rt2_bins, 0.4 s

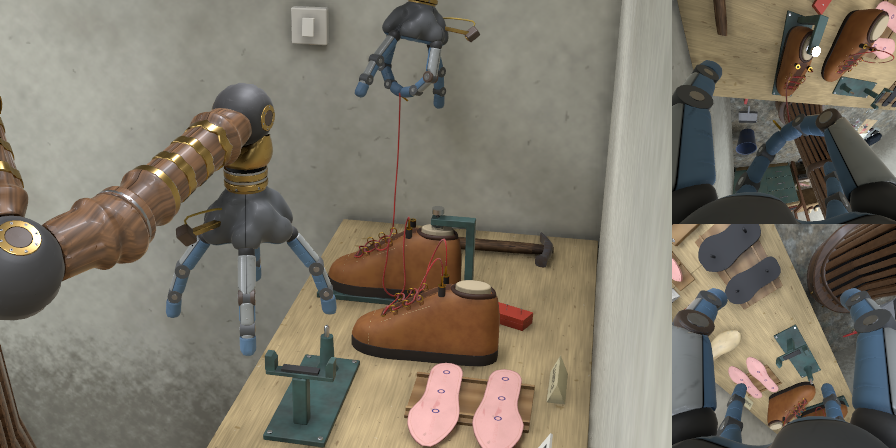R 467 -260 1074, 0 0 -100, 0 100 0, 195, tips 0 -110 179, 109 0 179, 0 109 179, -109 0 179. L 738 412 1177, -22 -21 -95, 67 -75 1, 0, tips 0 7 163, 116 0 177, 1 -9 163, -116 0 177. Base. Camera 549 -1653 1790, 3 92 -39, 100 -3 -1

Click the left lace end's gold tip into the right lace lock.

0 128 129 128 128 128 128 0 128 128 128 128 128 128 128 128 128 128 128 128 132 127 154 120 143 137 255 128 129 129 127 128 129 128 127 130 128 128 128 128 128 128
